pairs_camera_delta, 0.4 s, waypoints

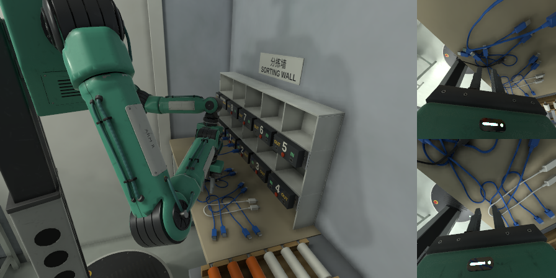R -4 190 860, -2 91 41, 95 14 -27, 26. L -7 54 1022, -12 97 23, 87 22 -44, 22. Base. Camera 605, 1 -91 -42

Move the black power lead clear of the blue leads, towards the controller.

R: position x=+5 y=-10 z=-13 rotation rx=-4.9 ry=-4.5 rz=-0.7 | L: position x=+3 y=+21 z=-20 rotation rx=+14.5 ry=+22.0 rz=-2.9 | base forward=+0 left=+0 turn_left=+0.0
